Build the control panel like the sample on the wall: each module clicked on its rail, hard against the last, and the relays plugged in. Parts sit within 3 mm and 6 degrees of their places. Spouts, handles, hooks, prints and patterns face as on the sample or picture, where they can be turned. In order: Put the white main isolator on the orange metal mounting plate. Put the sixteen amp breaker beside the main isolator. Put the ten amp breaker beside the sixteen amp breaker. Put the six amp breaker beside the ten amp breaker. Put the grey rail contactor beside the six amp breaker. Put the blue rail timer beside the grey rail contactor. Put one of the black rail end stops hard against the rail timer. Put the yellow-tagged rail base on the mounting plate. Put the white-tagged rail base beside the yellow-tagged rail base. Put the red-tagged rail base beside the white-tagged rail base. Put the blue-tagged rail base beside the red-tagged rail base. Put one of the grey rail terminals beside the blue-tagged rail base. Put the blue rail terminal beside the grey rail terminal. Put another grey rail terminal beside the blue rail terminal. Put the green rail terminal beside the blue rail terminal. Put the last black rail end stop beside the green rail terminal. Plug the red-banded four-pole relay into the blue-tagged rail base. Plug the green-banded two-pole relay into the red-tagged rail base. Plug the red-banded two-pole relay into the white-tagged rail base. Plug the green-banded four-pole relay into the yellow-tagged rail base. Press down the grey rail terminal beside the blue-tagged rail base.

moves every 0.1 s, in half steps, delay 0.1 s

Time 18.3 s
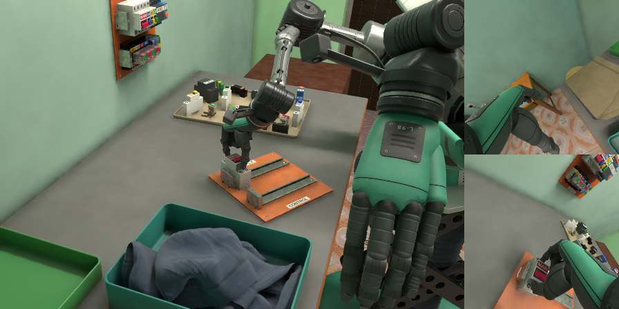C530 R507640483501600500441501581028t514517625i515574625m506545565r490542558l478541553e547571541 L536576334500600500534500594096t515512623i521394624m504394625r487393622l472396602e614578360

R500452514500490500500t500497500i500502500e508472524
R495440530500478500500t501494500i500507500m500499503r500500502l501499502e511468548
R493446558500458500500t501494500i500508500m500499505r500498503l501499504e522464589
R497470583500440500500i500507500m500500506r500497504l500499503
R505486596500432500500m500500505r500498504
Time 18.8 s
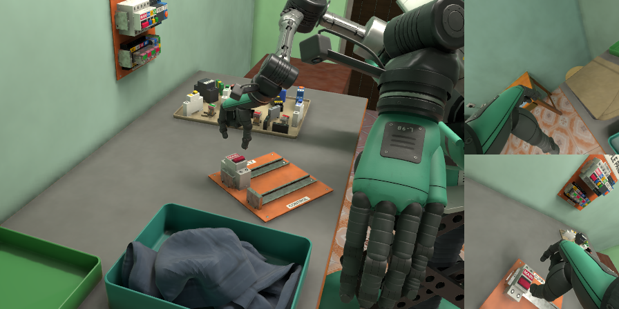C530 R507627492501600500424501564037t515511625i515581625m506544569r490541560l479540555e552563559 L536577334500600500534500594096t515512623i521394624m504394625r487393622l472396602e614579360

R513494599500430500500m500500504r500499503l500500502
R525498601500430500500e582526649
R535498601502430500500r500500502e603536644
R545500600502430500500m500500501l500500502e621554632
R555502602500430498500e637576617
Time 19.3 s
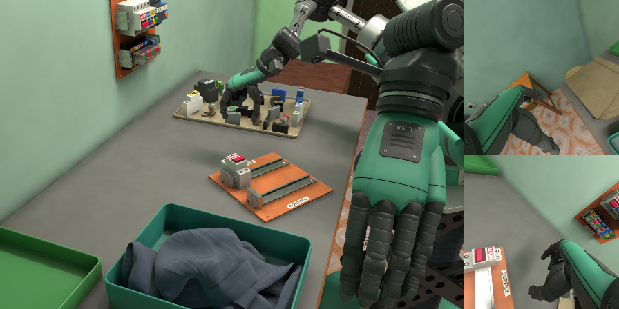C530 R513626518500600501400500504039t515509625i515584625m506544574r490539564l478540557e576572598 L536577334500600500534500594096t515512623i521394624m504394625r487393622l472396602e614579360

R563500603500432498500r500501501e651586595
R569500604500434500500r500501501
R573500601500436500500l501499501
R578500595500438498500
R583500592501440496500e612580495
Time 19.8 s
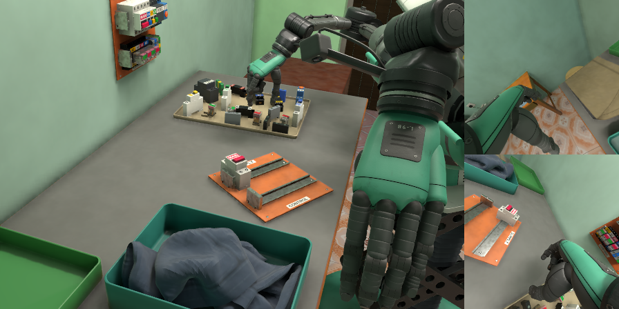C530 R531626545498600500416499445039t515509625i515584625m506544574r490540566l479539559e616595614 L536576334500600500534500594096t515512623i521394624m504394625r487393622l472396602e614578360

R585502590503442496500
R588508587501444496500
R588514583501448496500
R577524567501458496500e557538475
R557534549501470496500e540530478
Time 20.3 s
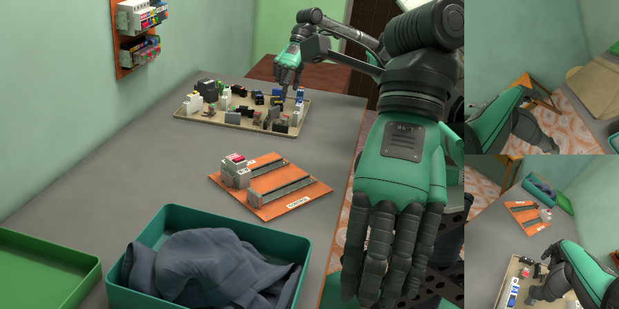C530 R553628567498600499453498412039t515509625i515584625m506544574r490540566l479539560e639611608 L536576334500600500534500594096t515512623i521394624m504394625r487393622l472396602e614578360

R532538529501482496500e525518486
R512536512
R502522502
hold
hold
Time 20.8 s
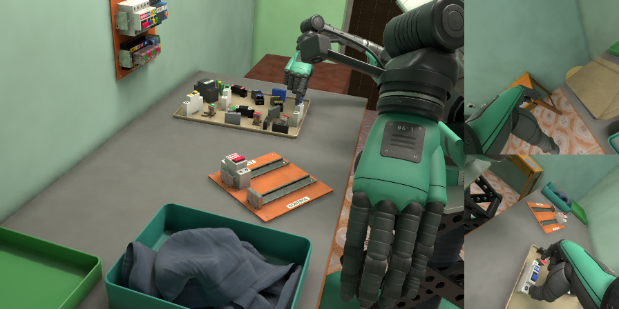C530 R559636572499600499463498407039t515509625i515584625m506544574r490540566l479539560e643613606 L536576334500600500534500594096t515512623i521394624m504394625r487393622l472396602e614579360

hold
hold
R499512504500500498500t500504500i500495500
R499524504500498498500
R500526502t500504500i500495500
R500522502t500504500i500495500
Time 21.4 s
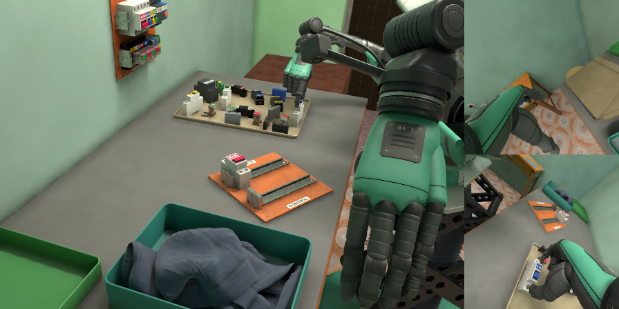C530 R559640573500600499464499407034t515513625i515579625m506544574r490540566l479539560e644613606 L536576334500600500534501594096t515512623i521394624m504394625r487393622l472396602e614579360

R502512500i500495500
R502504500t500504500i500495500
Rt500504500i500494500
Rt500504500i500499500
Rt500505500
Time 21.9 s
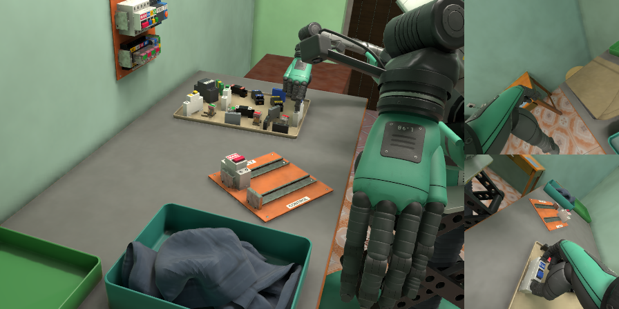C530 R559642573500600499464499407027t515517625i515574626m506544574r490540566l479539560e644613606 L536576334500600500534500594096t515512623i521394624m504394625r487393622l472396602e614579360

Rt501506499i501493499m500500499l500500499
R500496500t501511498i502486497m500500497r500500497l500500498
R500484500t501516496i502480495l501500497
R498468498m500500497r500500497
R493444493502504500500t501518496m500500497r500500497l501501497e474494510
R484426485502510498500m500500497r500500497e463490516
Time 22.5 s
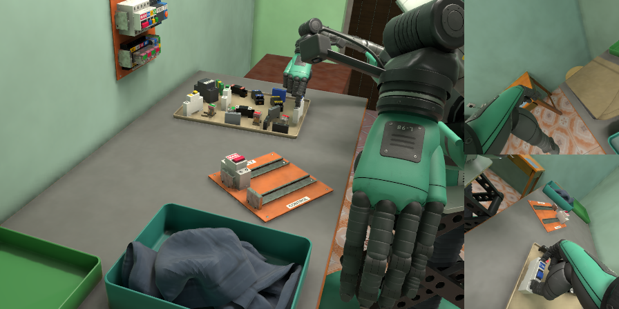C530 R559635572500600500463500407024t515519624i515572625m506544570r490540562l480539556e642612607 L536576334500600500534501594096t515512623i521394624m504394625r487393622l472396602e614579360

R455430463500526500500m500500497l500500498e450474524
R428446440500542500500m500500497r500500497l500500498e435458528
R415466424500552500500e425450527
R410480415500558502500m500500497r500501497l500501498e421440524
R413494409500564502500e408436516
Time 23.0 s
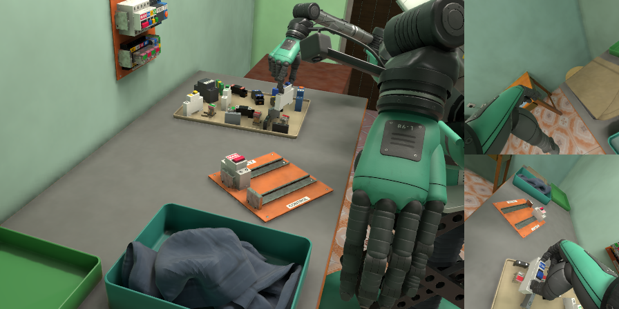C530 R540623557502600500431501428024t515519624i515572625m506544566r491540558l479540553e624600614 L536577334500600499534501594096t515512623i521394624m504394625r487393622l472396602e614579360

R416496406499566504500m500500497l500501498
R422496403499568504500m500501498r499501499
R431500400499572504500
R439498399499574504500
R447498399499572504500r500501499l500501499e355410416
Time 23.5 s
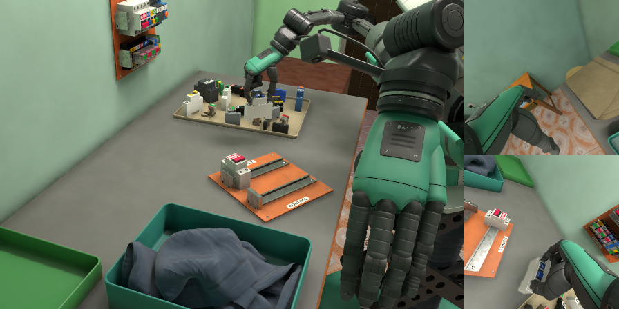C530 R521623531502600500401502484025t515519624i515572625m506545563r490542557l479541551e589579607 L536576334500600499534501594096t515512623i521394624m504394625r487393622l472396602e614579360

R457498400499572504500e365418394
R469498404500572502500e378436373
R481500404500572502500e396450362
R489500405500572502500e416462355
R501506405500572502500e432482356
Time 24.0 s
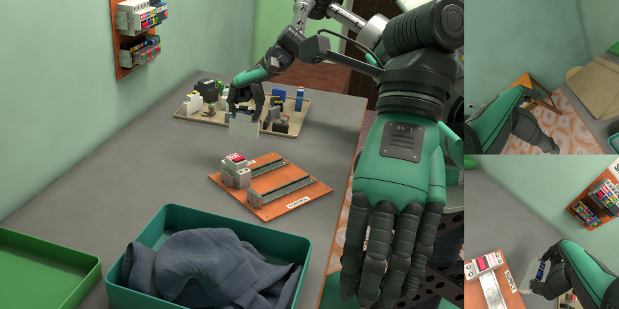C530 R513623505501600500413501549025t515519624i515572625m506545563r490542556l478542551e558562573 L536576334500600499534501594096t515512623i521394624m504394625r487393622l472396602e614579360

R508518408500568502500e447500360
R513538429500552500500e467506388
R513556455498534500500e484506425
R507552481498518502500e492506460
R503538496
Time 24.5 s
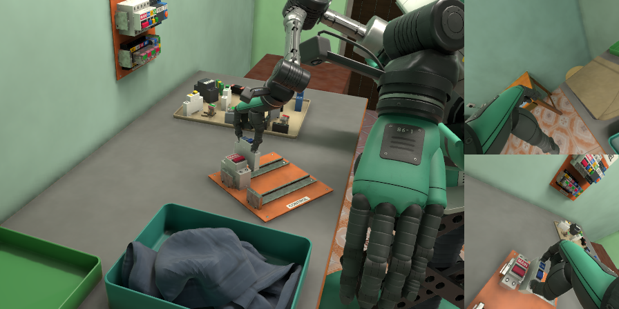C530 R515634488500600499441501581025t515519624i515572625m506545563r490542556l478542551e550563547 L536576334500600500534500594096t515512623i521394624m504394625r487393622l472396602e614579360

R502520500
hold
hold
R500496500
hold
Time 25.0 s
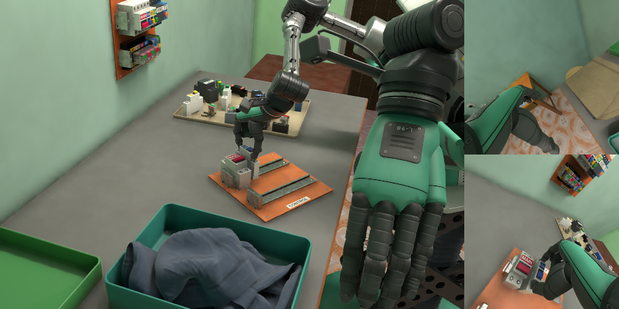C530 R515637488500600499441501581025t515519624i515572625m506545563r490542556l478542551e550564547 L536577334500600500534500594096t515512623i521394624m504394625r487393622l472396602e614579360

hold
hold
R496500497500500498500
R493504493502500498500
R493506493
